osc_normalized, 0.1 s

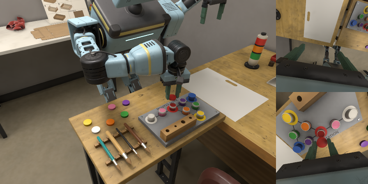R 498 -51 76, 0 -1 -100, -34 -94 1, 34. L 367 285 316, 0 0 -100, 0 -100 0, 110. Base. Camera 990 -564 610, -67 45 -59, 56 83 0

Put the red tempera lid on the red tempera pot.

[0.029, -0.011, 0.010, 0.000, 0.000, 0.000, 1.00, 0.000, 0.000, 0.000, 0.000, 0.000, 0.000, -1.00, 0.000, 0.000, 0.000]
